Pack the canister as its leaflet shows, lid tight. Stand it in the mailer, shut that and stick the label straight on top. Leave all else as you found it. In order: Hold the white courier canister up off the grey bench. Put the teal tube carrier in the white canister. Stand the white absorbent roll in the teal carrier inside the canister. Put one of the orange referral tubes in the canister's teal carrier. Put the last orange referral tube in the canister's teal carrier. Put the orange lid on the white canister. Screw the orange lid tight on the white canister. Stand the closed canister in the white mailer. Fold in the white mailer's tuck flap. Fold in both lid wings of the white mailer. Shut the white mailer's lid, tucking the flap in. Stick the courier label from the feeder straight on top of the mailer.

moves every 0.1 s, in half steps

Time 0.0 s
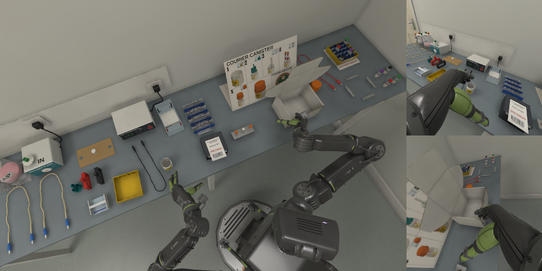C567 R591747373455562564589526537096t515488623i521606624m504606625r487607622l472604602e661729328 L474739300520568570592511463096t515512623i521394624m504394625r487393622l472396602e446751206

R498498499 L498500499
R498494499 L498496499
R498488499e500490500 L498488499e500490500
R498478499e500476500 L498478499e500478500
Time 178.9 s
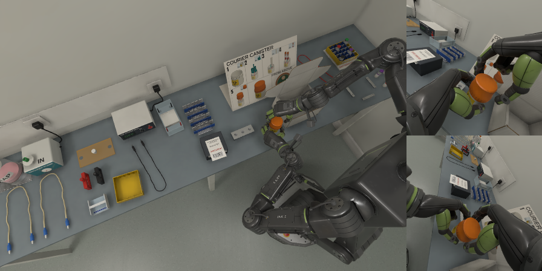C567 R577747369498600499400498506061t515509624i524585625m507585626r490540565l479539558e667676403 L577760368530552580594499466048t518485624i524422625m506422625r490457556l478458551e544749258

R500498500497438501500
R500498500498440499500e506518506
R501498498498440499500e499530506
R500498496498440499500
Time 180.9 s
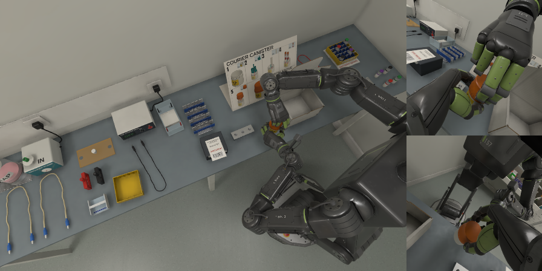C567 R577746368504600498550496413060t515509624i524585625m507584626r490541566l478539559e633695386 L577760368530552580594498466048t515485624i524422625m506422625r490457556l478458551e544750258

Rm500495500
Rt500505500i500495500m500494500
Rt500499500i500495500m500499500
Rt500499500i500495500
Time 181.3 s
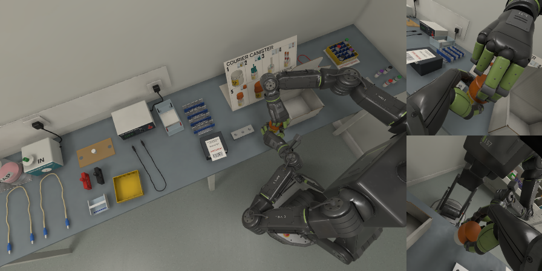C567 R577746368504600498550496413053t515512624i524579626m507580626r490541566l478539559e633695386 L577760368530552580594498466048t514485624i524422625m506422625r490457556l478458551e544750258

Rt500503500i500499500m500497499
Rt501512499i500497499m500494498r500500498l500501499
Rt501520498i499493499m499490498r500500497l501500497
Rt501522497i499491499m499489498l501501497
Ri499490499m500488498r500500497
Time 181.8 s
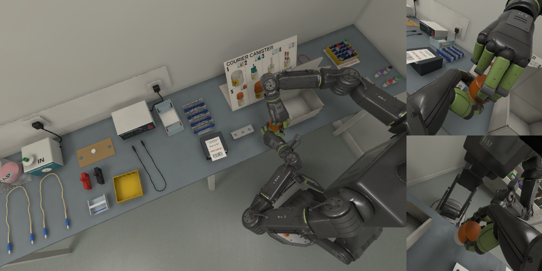C567 R577746368504600498550496413050t515514625i524578625m506580625r490541563l479539557e633695386 L577760368530552580594498466048t514485624i524422625m506422625r490457556l478458551e544750258

R501498498502522501500r500500497l501500498
R499500497502550501500m500488497l500500498
R501500498502578501500r500500497l500500498e561502549
R502500501502598501500
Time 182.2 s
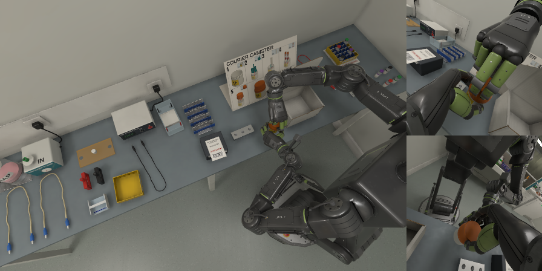C567 R577746368504600498517497402050t515514625i524578625m507580626r491541560l479540554e641695393 L577760368530552580594498466048t514485624i524422625m506422625r490457556l478458551e544749258

R501500503502606504500r499501497l500501498e596492558
R501502503502610504500
R501502503502604504500e586472536
R501502503503594502500r500501498l500501499e563446520
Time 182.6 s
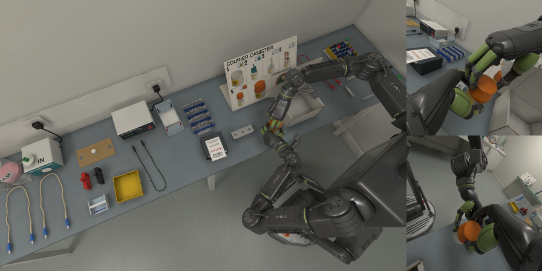C567 R577746368501600497442498419050t516514625i524578625m507579625r490541557l479541552e661692403 L577760368530552580594498466048t515484624i523421625m506422625r490457556l478458551e544749258

R500500504503586502500e541428506
R501500505503572502500
R501500505503558502500
R501502505503552502500e497430482
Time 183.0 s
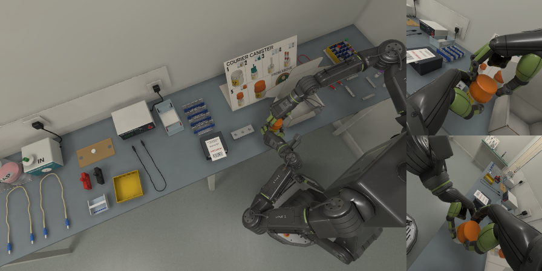C567 R576746368499600497408498461050t516513625i524578625m507579625r490542556l478542551e667677403 L577760368530552580594498466048t515484624i523421625m506422625r490457556l478458551e544749258

R504500505503552502500e492436479
R505500503503554499500e495474490
R503502502503554499500e493516503
R502502501504554500500e492536509
